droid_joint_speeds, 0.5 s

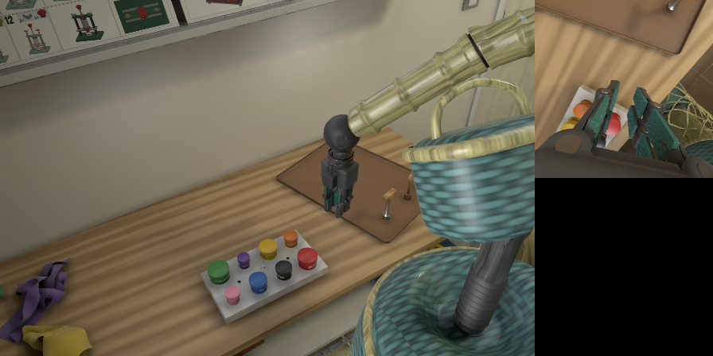R joints 148 22 39 124 -47 -51 125, 568 -58 157, 0 1 -100, -90 -44 -1, 24. Torso joints 518. Camera -194 346 949, 75 -21 -63, -32 -94 -7

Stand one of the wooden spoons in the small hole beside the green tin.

[0.06, 0.36, -0.26, -0.06, -0.14, -0.16, -0.33, 0.78, -0.001]
